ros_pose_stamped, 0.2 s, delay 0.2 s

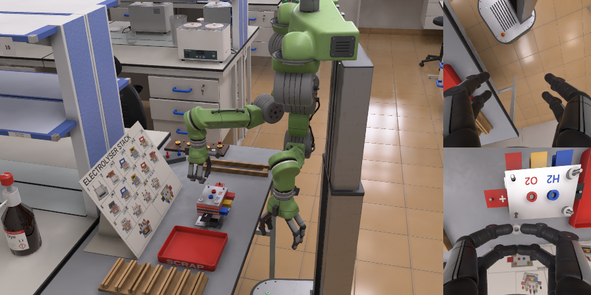R 406 19 124, 0 0 -100, 25 97 0, 10, tips 18 -13 130, 18 13 130, -18 6 127, -18 -7 128. L 113 347 131, 0 0 -100, -83 56 0, 93, tips 18 54 147, 18 -54 147, -18 -55 146, -18 55 147. Base. Camera 180 1517 1076, 8 -88 -48, -100 -8 -4
right_pose: {position: {x: 0.4063, y: 0.0187, z: 0.1240}, orientation: {x: 0.126, y: 0.992, z: 0.000, w: 0.001}}
right_gripper: {position: 0.0097}
right_thumb: {thumb_x: 0.0184, thumb_y: -0.0131, thumb_z: 0.1305}
right_index: {index_x: 0.0184, index_y: 0.0126, index_z: 0.1303}
right_middle: {middle_x: -0.0184, middle_y: 0.0059, middle_z: 0.1275}
right_ring: {ring_x: -0.0184, ring_y: -0.0066, ring_z: 0.1276}
left_pose: {position: {x: 0.1133, y: 0.3474, z: 0.1308}, orientation: {x: 0.470, y: -0.882, z: 0.000, w: 0.001}}
left_gripper: {position: 0.0926}
left_thumb: {thumb_x: 0.0184, thumb_y: 0.0542, thumb_z: 0.1466}
left_index: {index_x: 0.0184, index_y: -0.0544, index_z: 0.1467}
left_middle: {middle_x: -0.0184, middle_y: -0.0546, middle_z: 0.1465}
left_ring: {ring_x: -0.0184, ring_y: 0.0548, ring_z: 0.1465}
base: {forward: 0.0000, left: 0.0000, turn_left: 0.000}

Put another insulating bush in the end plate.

right_pose: {position: {x: 0.3937, y: 0.0209, z: 0.1136}, orientation: {x: 0.126, y: 0.992, z: 0.000, w: 0.001}}
right_gripper: {position: 0.0000}
right_thumb: {thumb_x: 0.0184, thumb_y: -0.0067, thumb_z: 0.1274}
right_index: {index_x: 0.0184, index_y: 0.0034, index_z: 0.1252}
right_middle: {middle_x: -0.0184, middle_y: 0.0020, middle_z: 0.1248}
right_ring: {ring_x: -0.0184, ring_y: -0.0023, ring_z: 0.1251}
left_pose: {position: {x: 0.1132, y: 0.3475, z: 0.1309}, orientation: {x: 0.470, y: -0.882, z: 0.000, w: 0.001}}
left_gripper: {position: 0.0929}
left_thumb: {thumb_x: 0.0184, thumb_y: 0.0541, thumb_z: 0.1466}
left_index: {index_x: 0.0184, index_y: -0.0549, index_z: 0.1466}
left_middle: {middle_x: -0.0184, middle_y: -0.0551, middle_z: 0.1464}
left_ring: {ring_x: -0.0184, ring_y: 0.0555, ring_z: 0.1464}
base: {forward: 0.0000, left: 0.0000, turn_left: -0.001}
